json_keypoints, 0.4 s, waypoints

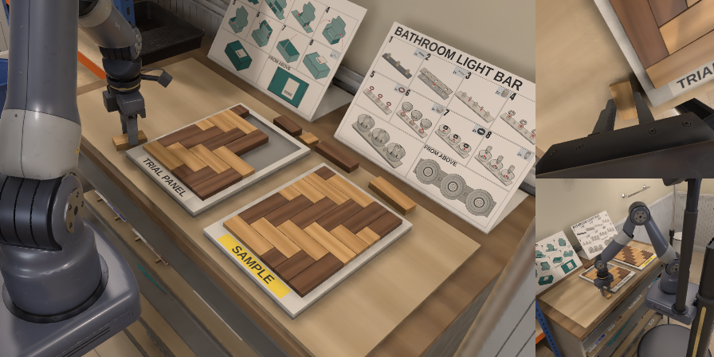R 370 268 38, 0 0 -100, -25 -97 0, 34. Base. Camera -104 -591 741, 56 51 -65, 72 -69 8
{"arm": {"points": [370.8, 268.4, 157.5, 377.2, 294.1, 37.4, 363.6, 242.1, 37.6]}, "base": [0.0, 0.0, 0.000]}

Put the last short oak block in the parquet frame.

{"arm": {"points": [371.8, 268.2, 173.8, 373.8, 277.5, 53.8, 368.8, 258.2, 53.9]}, "base": [-0.1, 0.2, 0.000]}
